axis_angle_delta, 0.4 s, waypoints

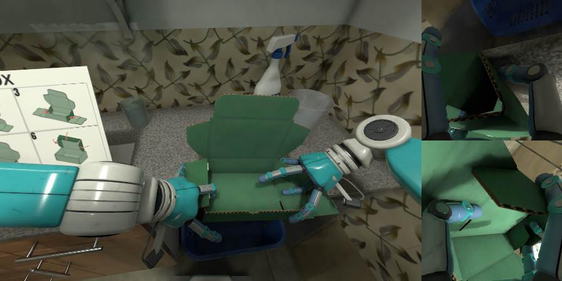R 345 -167 27, -9 70 -71, -3 71 70, 83, tips 0 -24 119, 69 0 122, 0 73 123, -77 0 121. L 310 20 34, 34 -45 -82, -30 78 -55, 26, tips 0 18 120, 76 0 122, 0 -22 119, -97 0 107. Base. Head 0 45. Camera 156 1 382, 71 0 -71, 0 -100 0

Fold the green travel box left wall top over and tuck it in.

right position: -0.1 -0.1 -0.8; rotation: 0.57 0.71 0.41 1.0; gripper: 8.6; thumb: 0.0 -0.2 0.6; index: -0.8 0.0 0.2; middle: 0.0 0.0 0.0; ring: 0.5 0.0 0.3
left position: 0.1 0.3 2.9; rotation: -0.07 -0.52 -0.85 1.5; gripper: 1.9; thumb: 0.0 -0.1 -0.1; index: 0.0 0.0 0.0; middle: 0.0 0.1 0.0; ring: 0.1 0.0 0.0
base: 0.0 0.0 0.0
head: -0.2 0.0
